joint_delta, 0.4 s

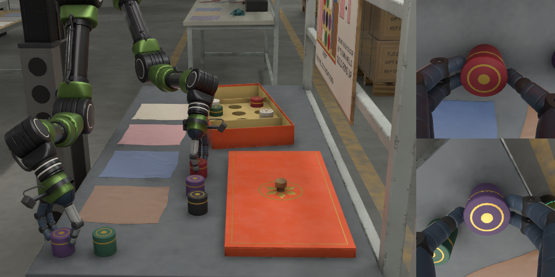R joints 86 22 84 34 -85 123, 180 -770 845, 0 0 -100, -90 43 0, 44, tips 0 -30 145, 12 30 146, -12 31 146. L joints -53 34 64 28 -69 135, 430 -320 845, 0 0 -100, -9 -100 0, 44, tips 0 30 145, 12 -31 146, -12 -31 146. Torso joints 600. Base. Camera 656 -1844 1480, -12 93 -34, 99 12 -2

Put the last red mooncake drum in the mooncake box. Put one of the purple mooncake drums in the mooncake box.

R500502521499481513486t500514497i500488498m500487497 L501499520497482509486t500486496i500513497m500513497 B500500500
